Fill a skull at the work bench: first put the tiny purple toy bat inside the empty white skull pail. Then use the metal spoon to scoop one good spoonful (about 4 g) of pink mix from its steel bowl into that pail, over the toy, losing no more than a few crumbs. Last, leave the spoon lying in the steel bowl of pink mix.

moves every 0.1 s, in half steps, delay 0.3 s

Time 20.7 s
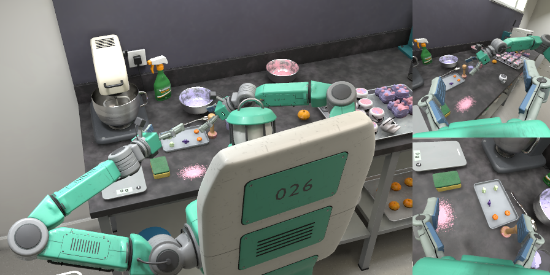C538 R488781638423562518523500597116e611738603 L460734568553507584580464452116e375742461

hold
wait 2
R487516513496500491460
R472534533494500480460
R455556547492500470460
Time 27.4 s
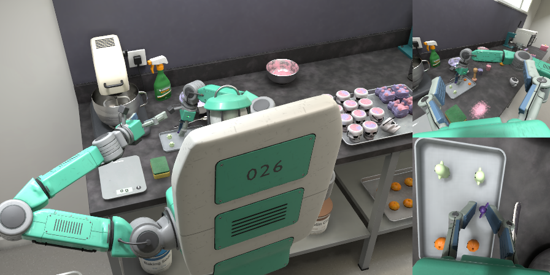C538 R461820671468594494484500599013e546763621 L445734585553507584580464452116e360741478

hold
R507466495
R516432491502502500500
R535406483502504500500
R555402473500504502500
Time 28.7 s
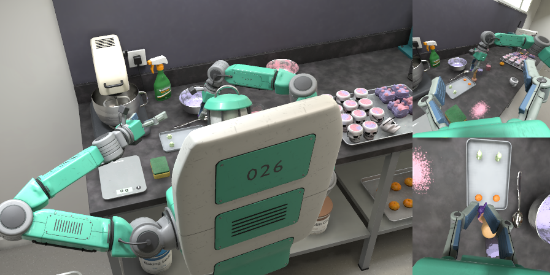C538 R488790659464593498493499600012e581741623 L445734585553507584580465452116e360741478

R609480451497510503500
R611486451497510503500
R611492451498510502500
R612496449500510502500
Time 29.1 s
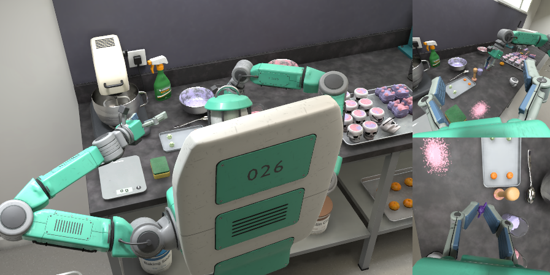C538 R509784649462592502500498600012e606736617 L445734585553507584580465452116e360742478

R610502449500510502500
R609508451500510502500
R609512453500510502500
R607520452500510502500
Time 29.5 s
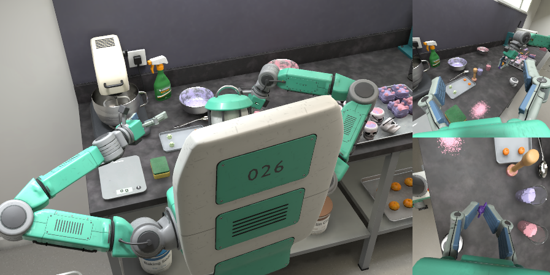C538 R531783639460591504508499600012e629740607 L446734585553507584580465452116e360742478

R605532452498508502500
R596544456498508502500
R571552469500506502500
R544554479500504500500
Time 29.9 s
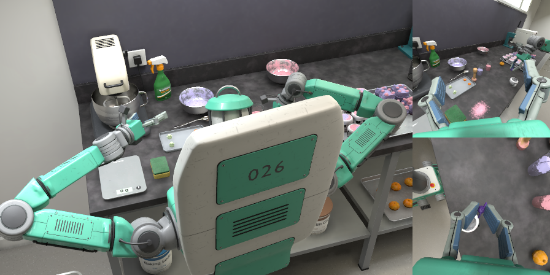C538 R551785631458590508514499599012e650751593 L446734585553507584580465452116e360742478

R521536490
hold
hold
hold
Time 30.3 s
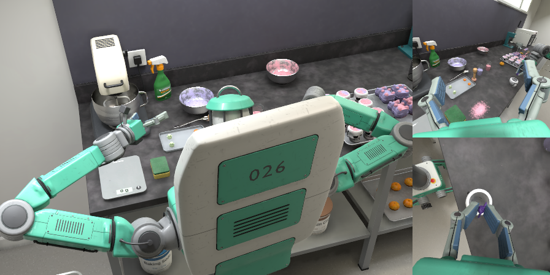C538 R566796624457590509519499598012e661766579 L446734585553507584580465452116e360742478

hold
hold
R497496497
hold
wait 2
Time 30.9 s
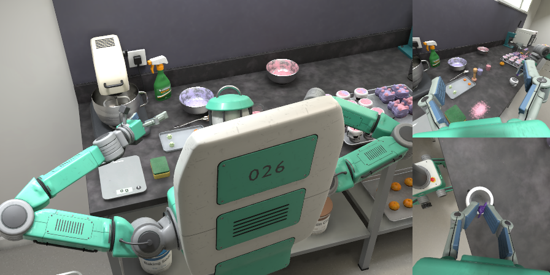C538 R567797624457590509519499598012e662767578 L446734585553507584580465452116e360742478

R488512497
R480526500
R480534500
R488532499500500502500
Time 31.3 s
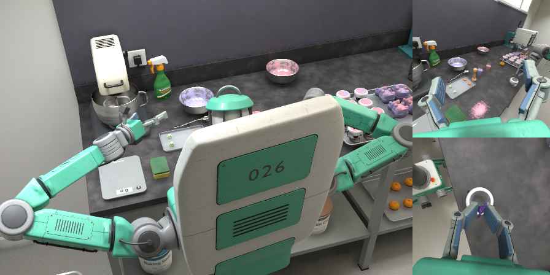C538 R566797624457590509519499598012e662767579 L446734585553507584580465452116e360742478

R492528498
R497522497500500500510
R498512498500500500506
hold
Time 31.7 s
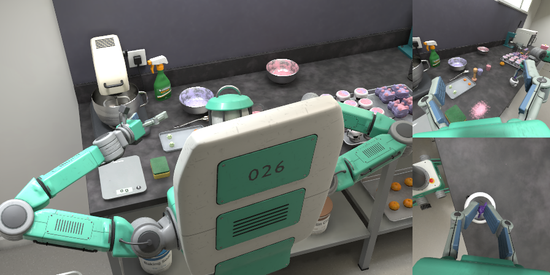C538 R563804624457590508519500598012e661766581 L446734585553507584580465452116e360742478

hold
hold
R498496498
hold
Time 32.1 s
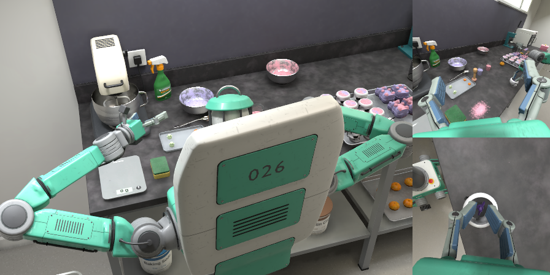C538 R562808624457590508519500598021e661767581 L446734585553507584580465452116e360742478

hold
hold
hold
hold
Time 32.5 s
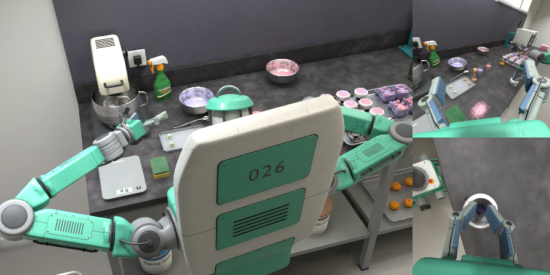C538 R562807624457590508519500598018e661767581 L446734585553507584580465452116e360742478

R500492498 L499494496
R500482498e500484502 L499482496e500484502
R500466498e500466502 L498466498e500468502
R498452498e497454503 L498452498e502454502
R498440498e497452503 L498442498e504448499
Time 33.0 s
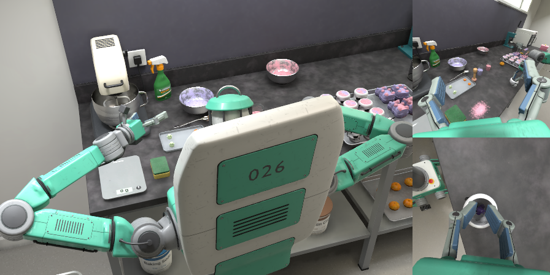C538 R562807624457590508519500598018e661767581 L446734585553507584580465452116e360742478

R499446496e497454503 L501444496e502450500
R500450498e500454502 L501452496e502454502
R500458498e500456502 L501458496e500458502
R500456498e500456502 L498456498e500458502
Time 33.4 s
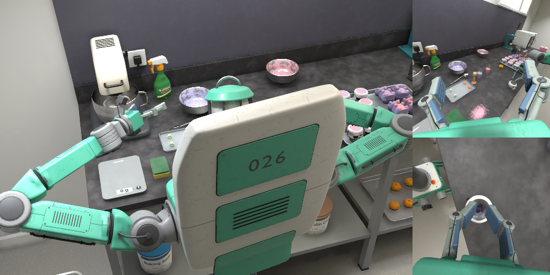C538 R562797624457590508519500598018e660759581 L446723585553507584580465452116e360733478

R498454498e500456502 L498454498e500456502
R498454498e500454502 L499454496e500456502
R498462498e500454502 L499464496e497462503
R500478498e500470502 L499480496e497478503
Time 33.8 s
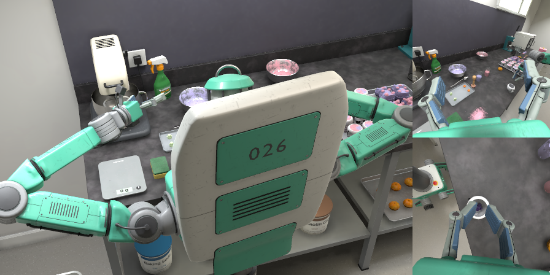C538 R563788624457590508519500598018e660750581 L446715585553507584580465452116e361724478

L498492498
hold
hold
hold
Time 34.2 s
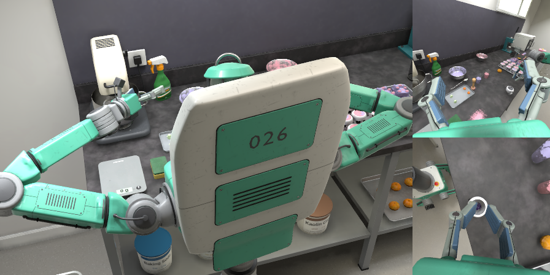C538 R562782624457590508519500598018e660742581 L446709585553507584580465452116e360717478

hold
B499499503
B497496510
B495492519
B493488528
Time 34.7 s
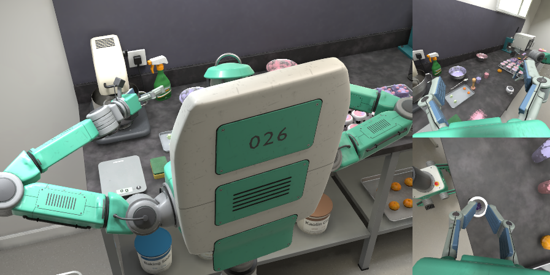C538 R562783624457590508519500598018e661742581 L446709585553507584580465452116e360717478

R505498497 B491485536
B488481545
B486477553
B485474561
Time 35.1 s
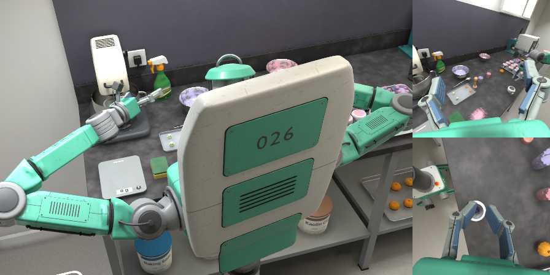C538 R558782626457590506513500599018e660742587 L444709580548507587583464457116e365717470

B484472567
B482470573
B481467577
B480465581
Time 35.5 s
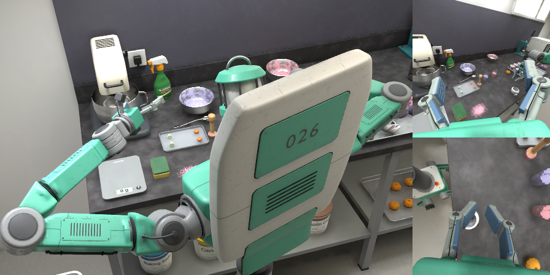C538 R552782629456590500499500600018e657742606 L445709568536507593588464469116e382717447

B480464584
B479464586
B479463587
B479463587
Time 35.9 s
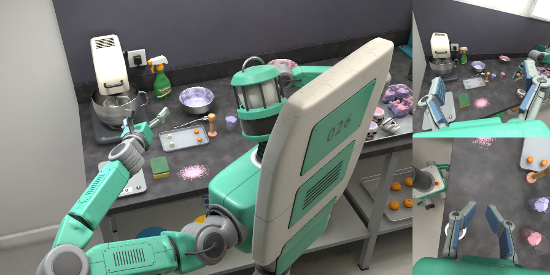C538 R538782633458590489475500597018e647742632 L449709547512507599593464491116e413717418

B480463586
B480464583
B481466580
B482468575
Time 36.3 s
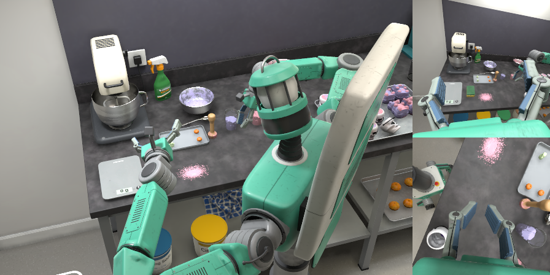C538 R523782633462590479452500588018e629742659 L458709528487507599592464514116e456717393

B483470570
B484473564
B486476558
B488479550
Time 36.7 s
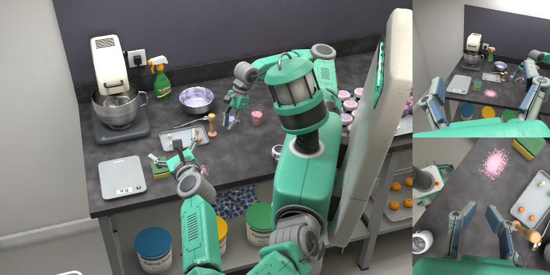C538 R511782630467590470433500575018e607742680 L471709514465507594587465535116e499717381

B489482542
B491486534
B494490525
B496494515
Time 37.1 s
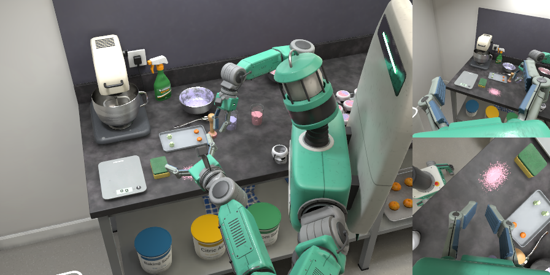C538 R502783627472590466422500563018e588742691 L481709505451507587580465548116e532717379

hold
hold
hold
hold
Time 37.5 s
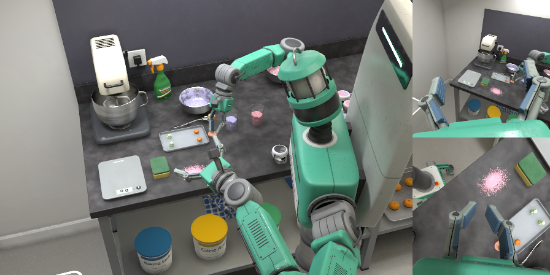C538 R499783625475590464419500558018e579742695 L485709503446507584577465553116e547717379

hold
hold
R487504522505506497500
R471510545512514492500
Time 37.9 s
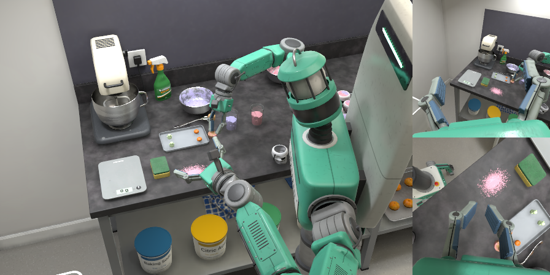C538 R499782624475590464419500558018e579742695 L485709502446507584577464553116e548717379

R456516566515522487500
R448518578518526484500
R444520584518526482500
R444522584518526482500
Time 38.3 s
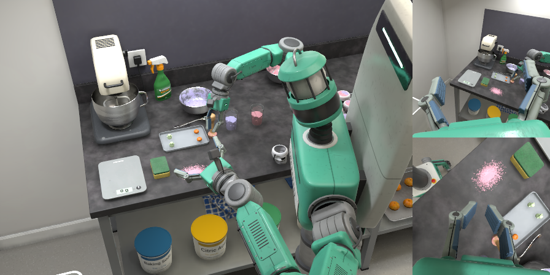C538 R495784630476592470422500563018e578741695 L486709502446507584577465553116e547717379

R444524584518526482500
R444524584518528482500
R446524584517528481500
R446526584515526479500
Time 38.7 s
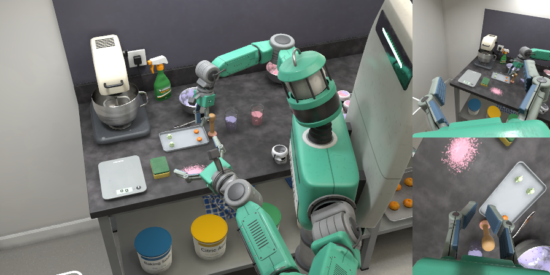C538 R483789648484598485435501576018e569736694 L485709502446507584577465553116e547717379

R447530582515526479500
R445532580515526479500
R447536580513526478500
R451540573511524480500
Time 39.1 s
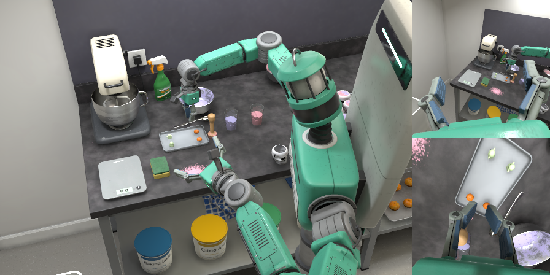C538 R471795665498600497451502587018e556731689 L486709502446507584577465553116e547717379

R463542557507518485500
R476538536506512491500
R490522516
R499506504
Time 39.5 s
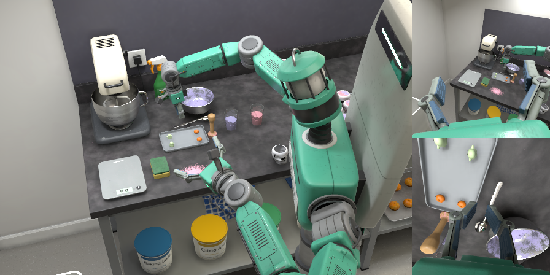C538 R461804681514599504468501595018e538730681 L485709502446507584577465553116e548717379

hold
hold
R517504508504502493500
R531514519505504485500
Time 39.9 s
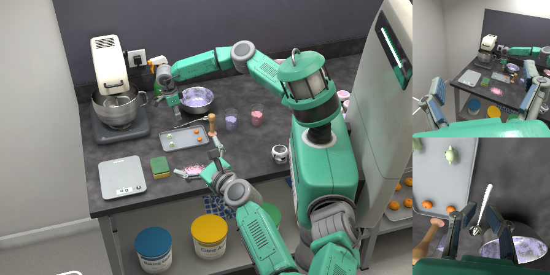C538 R458809685517598505471500596018e532734677 L485709502446507584577465553116e548717379

R542526524506506481500
R542534522504504480500
R539536517504502480500
R532532511505502485500
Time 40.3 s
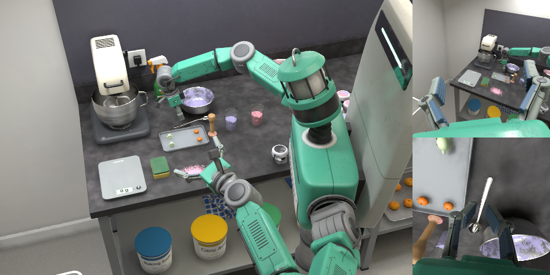C538 R462811688523597507473500596018e531734677 L485709502446507584577465553116e548717379

R524526503504500491500
R516520502502500492500
R510510500
hold
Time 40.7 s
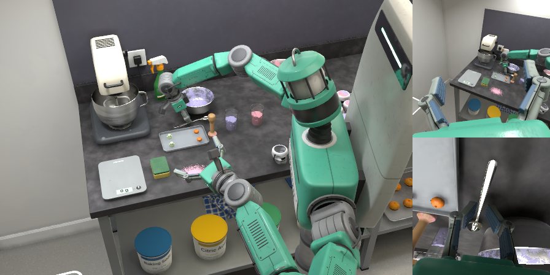C538 R469819691535593509475500597018e530738676 L485709502446507584577465553116e548717379

R503496497
hold
R502496498502500500482
R502496498
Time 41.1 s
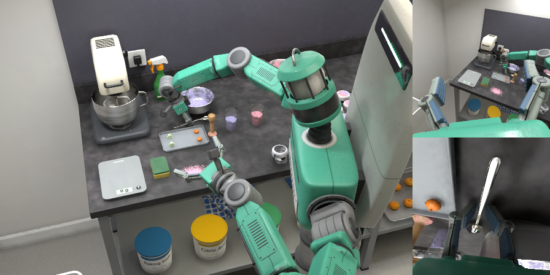C538 R470821691537592510475500597018e529740675 L485709502446507584577465553116e548717379

hold
hold
hold
hold
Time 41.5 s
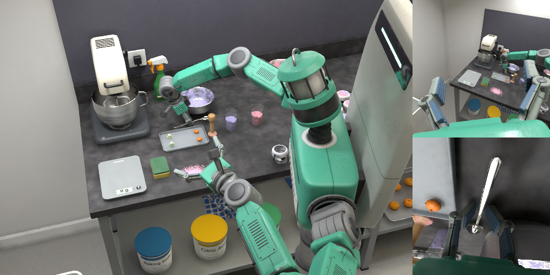C538 R470821691537592510475500597018e529739675 L485709502446507584577465553116e548717379

hold
hold
hold
hold
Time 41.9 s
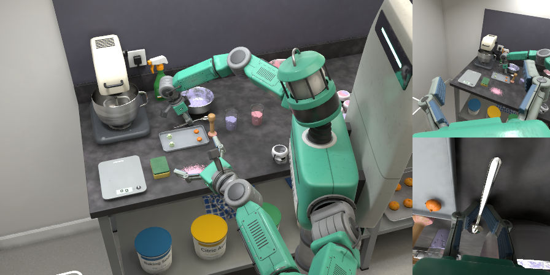C538 R470821691537592510475500597008e529739675 L485709502446507584577465553116e548717379

R502476490
R500454482
R498438471
R499430467
R499416475e508476502
R501404488e510470500
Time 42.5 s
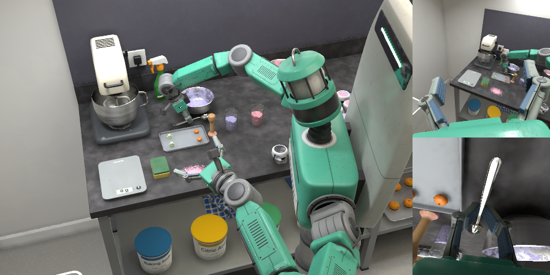C538 R470816689537592510475499597008e530737676 L485709502446507584577465553116e548717379

R503400497498500500500
R502400498
R502416498
R503436497
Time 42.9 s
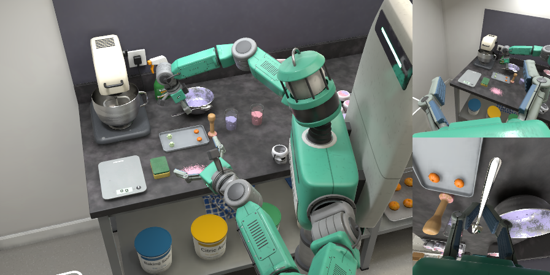C538 R470802685537592510475499597008e533731677 L485709502446507584577465553116e548717379

R503464497
R502484498
hold
hold
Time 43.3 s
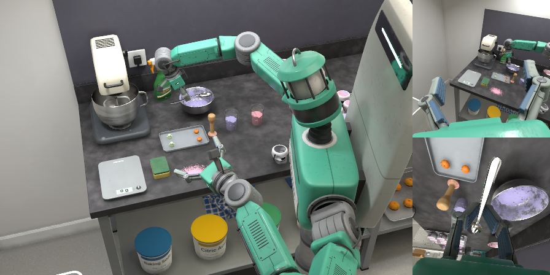C538 R470784685537593510474500597008e535724676 L485709502446507584577465553116e548717379

hold
B496499502
B488496504
B478493507
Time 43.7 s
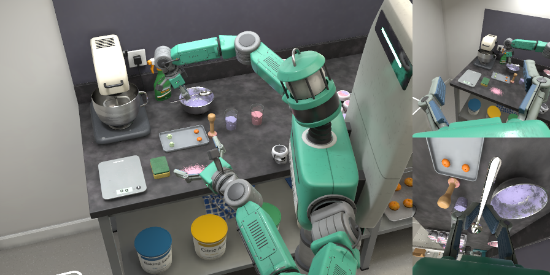C538 R470783686537592510474500597008e535724676 L485709502446507584577465553116e548717379

B469490510
B461487513
B454484515
B447482517
